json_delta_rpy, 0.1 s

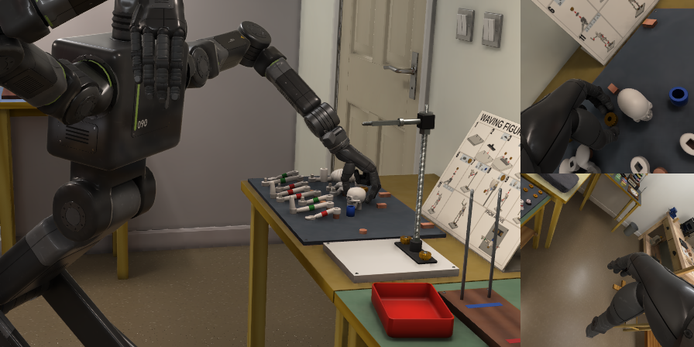R 406 -456 429, 0 0 -100, 50 -86 0, 96, tips 15 -12 123, 21 106 124, 4 106 125, -13 107 122, -28 104 102. L 396 507 17, 0 -1 -100, -93 -36 0, 29, tips 15 -25 124, 24 -70 125, 6 -69 125, -10 -40 66, -21 -39 60. Base. Camera 1025 -1500 617, -40 88 -25, 91 42 3

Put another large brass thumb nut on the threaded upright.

{"left": {"position": {"x": 0.2, "y": -0.3, "z": -0.4}, "grip": 0.21, "thumb": {"thumb_x": 0.0, "thumb_y": 1.9, "thumb_z": 0.0}, "middle": {"middle_x": 0.0, "middle_y": -1.1, "middle_z": 0.0}}}
